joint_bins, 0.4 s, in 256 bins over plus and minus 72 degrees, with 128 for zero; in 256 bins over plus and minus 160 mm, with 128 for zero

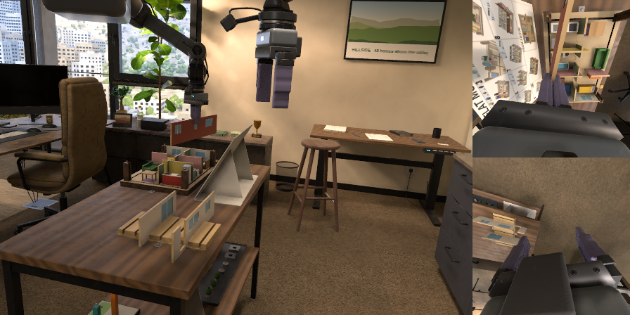R joints -34 127 9 125 -49 9 143, 367 -388 480, 0 0 -100, 0 -100 0, 94. L joints 23 79 -53 96 -61 -13 150, 332 510 288, 0 0 -100, -77 64 0, 6. Torso joints 767. Base. Camera 143 -1060 544, 23 94 -25, 97 -22 5

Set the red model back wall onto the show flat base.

128 128 128 128 128 128 128 255 131 113 128 98 130 129 125 0 128 128 128 128
